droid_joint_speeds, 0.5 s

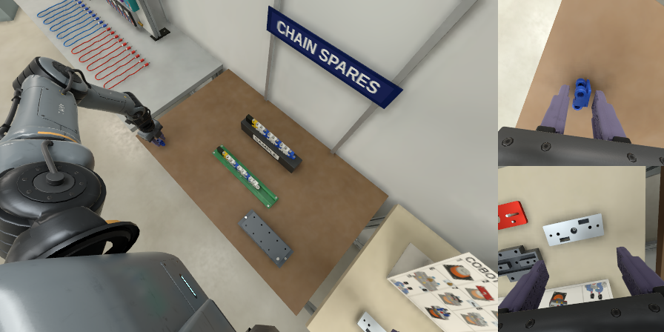R joints -58 123 0 107 -26 2 127, 340 -486 187, 0 0 -100, 0 100 0, 94. L joints 44 77 -115 63 -21 16 18, 202 692 40, 0 0 -100, 95 31 0, 33. Torso joints 673. Base. Head 47 69. Camera 198 41 920, 25 26 -93, 73 -68 0

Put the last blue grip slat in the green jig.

[0.00, 0.00, 0.00, 0.00, 0.00, 0.00, 0.00, 0.00, 0.04, 0.05, 0.01, 0.07, -0.05, -0.03, -0.03, 1.00, 0.000, 0.000, 0.000, 0.000, 0.00, 0.00]
